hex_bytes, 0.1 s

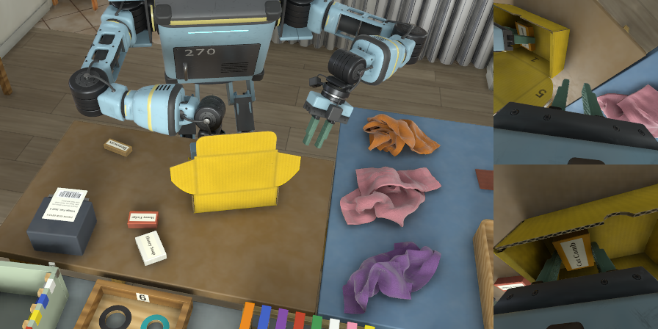R -59 1006 950, 5 97 -23, 99 -2 15, 56. L 193 898 1008, -33 87 -36, 90 41 15, 26. Camera 1033, 2 70 72, 100 -2 0

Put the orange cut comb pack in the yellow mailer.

7FD80080C80080080083B800800800800800800C3B
